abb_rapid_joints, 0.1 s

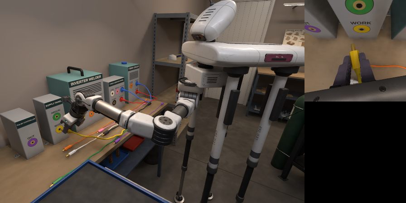R joints -57 89 80 97 98 66 -14, 875 33 105, 51 -25 -82, -44 -90 0, 18. Torso joints 594. Base. Camera 613 780 558, -19 -90 -39, -98 19 3
MoveAbsJ [-57.4,89.0,79.8,96.6,97.8,66.3,-14.2], vmax, fine, tool0;
g_MoveTo 17.9;
Set_torso [594.1];
Set_base [0.0,0.0,0.0];

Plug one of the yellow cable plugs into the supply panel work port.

MoveAbsJ [-56.0,86.5,80.0,93.4,94.0,65.4,-2.1], vmax, fine, tool0;
g_MoveTo 0.2;
